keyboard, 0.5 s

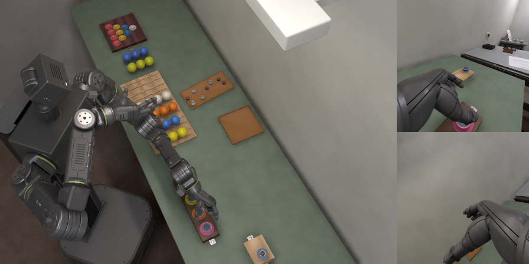R -222 1144 844, 35 28 90, 93 4 -37, 81, tips 13 -10 103, 18 89 104, 3 90 105, -11 90 102, -24 88 86. L -23 1613 608, -3 72 -69, -99 4 9, 38, tips 13 -5 105, 13 -74 106, 5 -36 62, -8 -34 56, -18 -32 50. Base. Camera 1729, -3 85 52, 100 3 0

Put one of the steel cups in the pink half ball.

L> z21 thumb 0 14 -1 index 0 -14 -1
